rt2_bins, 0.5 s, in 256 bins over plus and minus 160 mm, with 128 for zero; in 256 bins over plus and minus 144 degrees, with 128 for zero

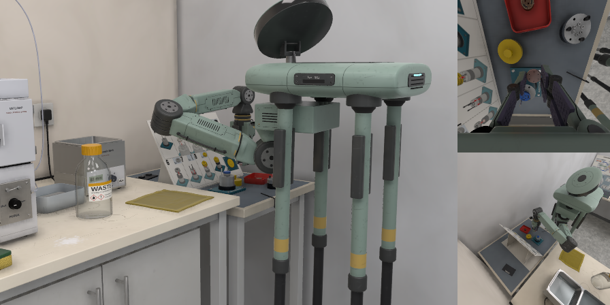R 445 -178 112, 1 0 -100, -100 4 -1, 26. Base. Camera -637 1530 477, 55 -82 -16, -83 -56 0

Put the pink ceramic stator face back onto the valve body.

0 147 176 120 128 128 128 211 128 128 128
